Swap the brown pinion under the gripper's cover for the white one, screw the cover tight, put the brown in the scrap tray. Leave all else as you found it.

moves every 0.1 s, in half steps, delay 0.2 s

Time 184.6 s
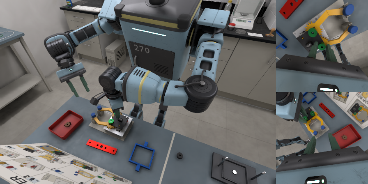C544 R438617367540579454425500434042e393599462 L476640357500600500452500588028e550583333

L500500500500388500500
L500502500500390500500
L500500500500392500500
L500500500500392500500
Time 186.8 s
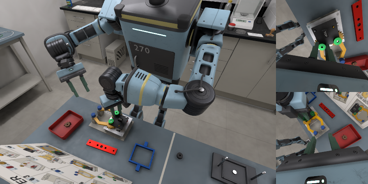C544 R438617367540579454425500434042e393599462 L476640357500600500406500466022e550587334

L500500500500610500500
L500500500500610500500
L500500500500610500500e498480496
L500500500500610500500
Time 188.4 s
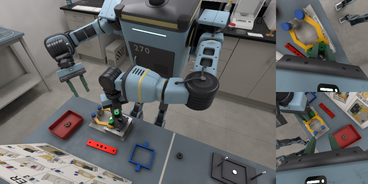C544 R438617367540579454425500434042e393599462 L476640357500600500599500514022e549577333

L500500500500610500500
L500500500500610500500
L500500500500612500500
L500500500500612500500
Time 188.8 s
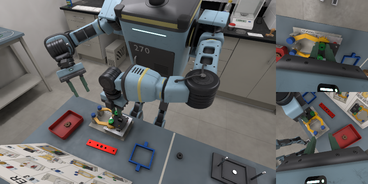C544 R438617367540579454425500434042e393599462 L476640357500600500577500437022e549575333

L500500500500612500500
L500500500500610500500
L500500500500586500510
L500500500500540500506
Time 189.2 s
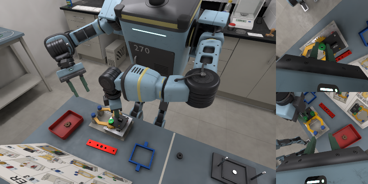C544 R438617367540579454425500434042e393599462 L476640357501600500504500400022e549574333

L500500500500510500500
hold
L500500500500474500500
L500500500500430500500e500496500
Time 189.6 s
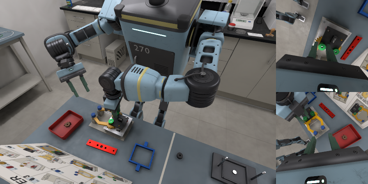C544 R438617367540579454425500434042e393599462 L476640357501600500476500403028e549574333

L500500500500400500500
L500500500500392500500
L500500500500390500500
L500500500500390500500
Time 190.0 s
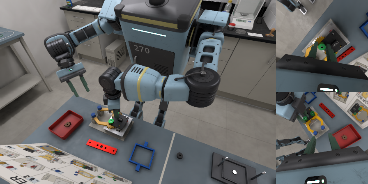C544 R438617367540579454425500434042e393599462 L476640357500600500530500405028e549574333

L500500500500390500500
L500500500500390500500
L500500500500388500500
L500500500500390500500
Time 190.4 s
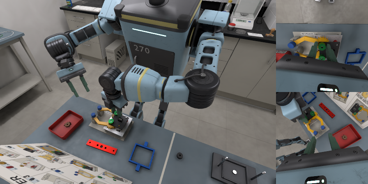C544 R438617367540579454425500434042e393599462 L476640357501600500591499458028e549576333

L500500500500390500500
L500500500499390502500
L500500500499390502500
L500500500500388500500
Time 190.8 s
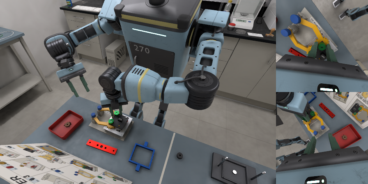C544 R438617367540579454425500434042e393599462 L476640357501600500592499539028e549578333

L500500500500390500500
L500500500500390500500
L500500500500390500500
L500500500500388500500e502504501
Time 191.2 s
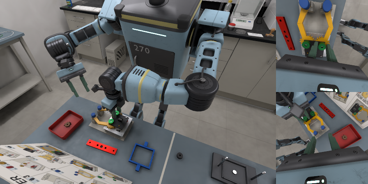C544 R438617367540579454425500434042e393599462 L476640357500600500533500595028e550580333

L500500500500390500500
L500500500500390500500
L502502501500388500500
L500500500499388502500
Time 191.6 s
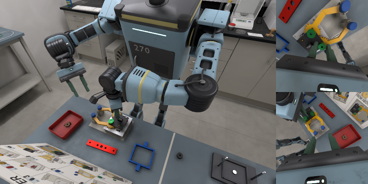C544 R438617367540579454425500434042e393599462 L476640357501600500452500588028e550582333

L500498500500390500500
L500500500500392500500
L500502500500392500500
L500500500500390500500
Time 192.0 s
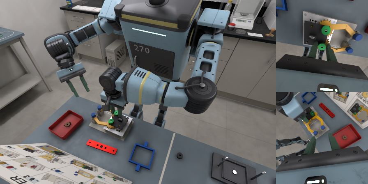C544 R438617367540579454425500434042e393599462 L476640357500600500403500523028e550585334

L500500500500390500500
L500500500500390500500
L500500500500414500500
L499500502500458500500
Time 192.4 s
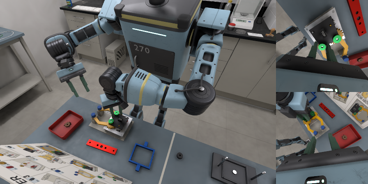C544 R438617367540579454425500434042e393599462 L476640357500600500412500452028e550588334

hold
hold
hold
L500500500500502500472
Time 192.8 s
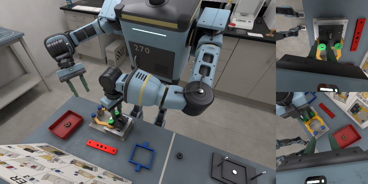C544 R438617367540579454425500434042e393599462 L476640357500600500438500422028e550590335

hold
hold
hold
L500500500500524500500
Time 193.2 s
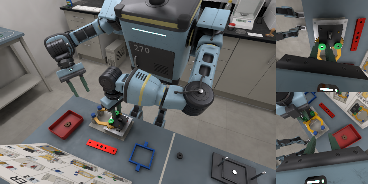C544 R438617367540579454425500434042e393599462 L476640357500600500437500422023e550590335

L500500500500568500500
L500500500500600500500e500478493
L500500500500610500500
L500500500500610500500
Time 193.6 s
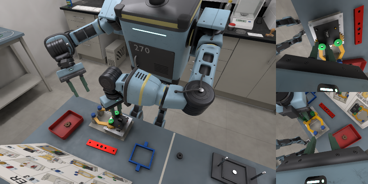C544 R438617367540579454425500434042e393599462 L476640357500600500415500448023e550589335

L500500500500610500500
L500500500500610500500
L500500500500612500500
L500500500500610500500
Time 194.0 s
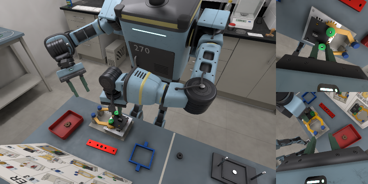C544 R438617367540579454425500434042e393599462 L476640357500600500407500538023e550584333

L500500500500612500500
L500500500500612500500
L500500500500610500500
L500500500500610500500
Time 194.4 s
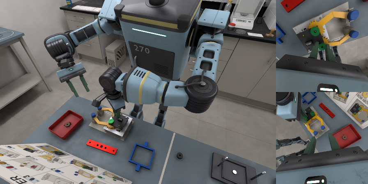C544 R438617367540579454425500434042e393599462 L476640357500600500457500590023e550582333

L500500500500610500500
L500500500500610500500e498482499
L499500502499610502500
L499500502499610502500
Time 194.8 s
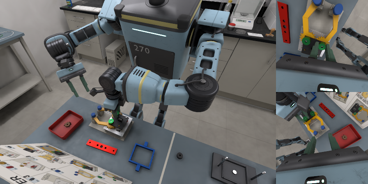C544 R438617367540579454425500434042e393599462 L476640357500600500547500588023e550579333

L499500502500612500500
L499500502500612500500
L499500502500610500500
L499500502500610500500
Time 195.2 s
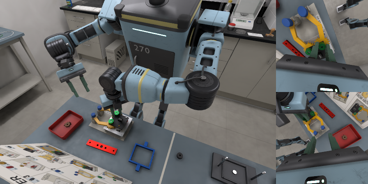C544 R438617367540579454425500434042e393599462 L476640357500600500594500534023e550577333

L499500502500610500500
L499500502500610500500
L500500500499612502500
L500500500499610502500
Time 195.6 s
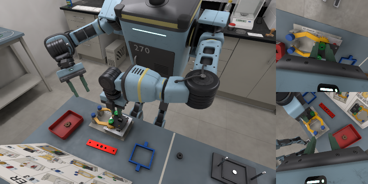C544 R438617367540579454425500434042e393599462 L476640357501600500589500454023e549576333

L500500500500610500500
L500500500500612500500
L500500500500612500500e497488501
L500500500500586500510
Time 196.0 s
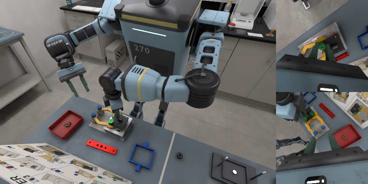C544 R438617367540579454425500434042e393599462 L476640357500600500525500403023e549575333

L500500500500540500506
hold
hold
L500500500500476500500
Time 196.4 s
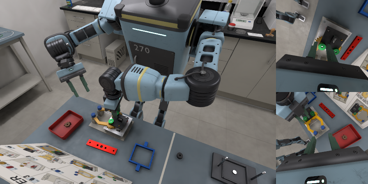C544 R438617367540579454425500434042e393599462 L476641357500600500476500403029e549573333

L500500500500432500500
L500500500500400500500
L500500500500390500500
L500500500500388500500
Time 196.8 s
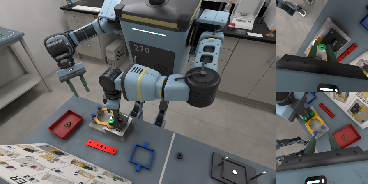C544 R438617367540579454425500434042e393599462 L476640357500600500519500402029e549574333

L502500501500390500500
L502500501500390500500
L500500500500390500500
L498500499500390500500
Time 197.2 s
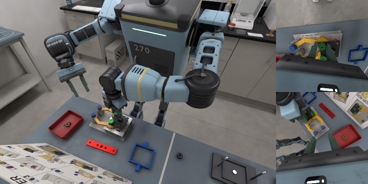C544 R438617367540579454425500434042e393599462 L476640357500600500586500449029e549576333

L500500500500390500500
L500500500500390500500e501502498
L500500500502390501500
L500500500502390501500
